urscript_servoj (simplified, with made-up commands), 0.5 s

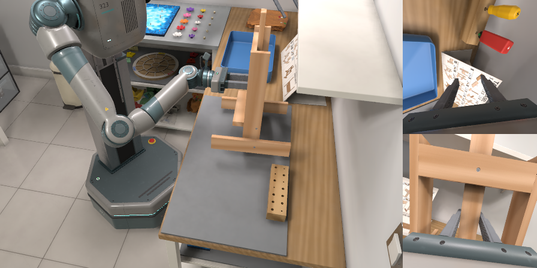R joints 48 7 -82 107 146 60 66, 623 218 1059, 83 55 2, 54 -82 19, 50. L joints 104 116 -106 82 -61 51 89, 368 841 1028, 73 -5 -69, 49 74 46, 66. Torso joints 770. Base. Camera 1178 -664 1818, -49 51 -71, 73 68 -1
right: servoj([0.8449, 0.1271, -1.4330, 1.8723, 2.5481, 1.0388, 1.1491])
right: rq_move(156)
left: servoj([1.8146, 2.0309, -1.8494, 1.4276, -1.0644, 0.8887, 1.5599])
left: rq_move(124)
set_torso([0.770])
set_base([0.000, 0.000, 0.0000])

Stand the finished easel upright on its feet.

right: servoj([0.7328, 0.0496, -1.4014, 1.7348, 2.4332, 0.9858, 1.3365])
right: rq_move(176)
left: servoj([1.9634, 2.0111, -1.9419, 1.4415, -0.9811, 1.1557, 0.9141])
set_torso([0.771])
set_base([0.000, 0.000, 0.0002])
